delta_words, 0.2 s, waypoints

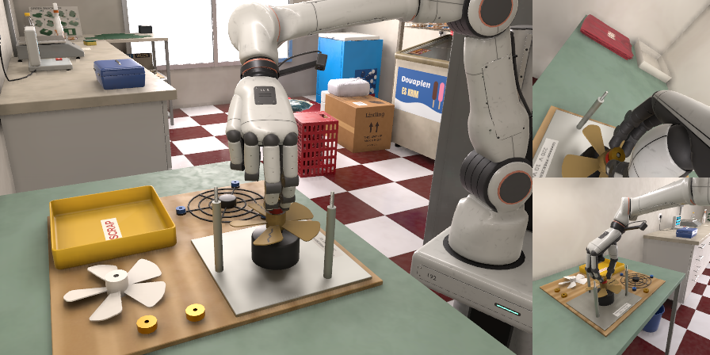R 17 320 717, -1 100 -1, 9 -1 -100, 15, tips 23 49 176, 34 85 177, 9 85 177, -14 59 80, -31 59 72. Base. Camera 1272, 0 37 93, 100 0 0

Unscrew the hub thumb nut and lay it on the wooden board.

R near 1 tipaway 0 close 14t500510496i499495498m500495498r499501500l500500500 B500500500
